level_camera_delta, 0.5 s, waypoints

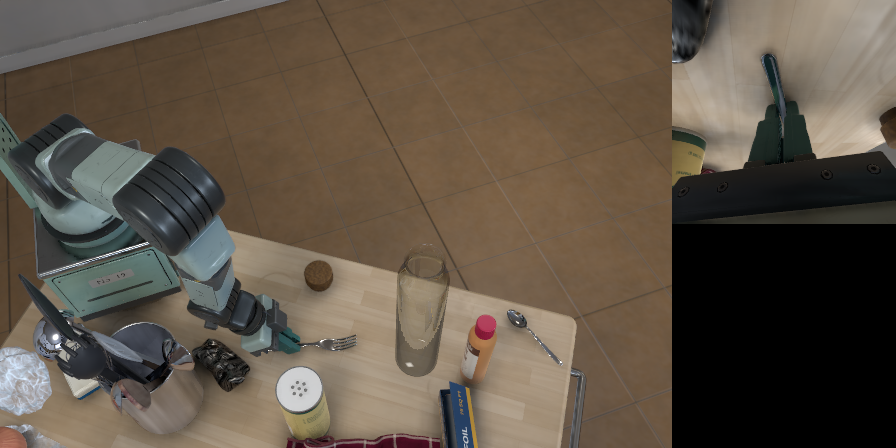R -158 1098 506, 46 89 2, -4 0 100, 8. Camera 1115, -5 81 58, 100 7 0

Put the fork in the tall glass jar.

R501478500496496504492
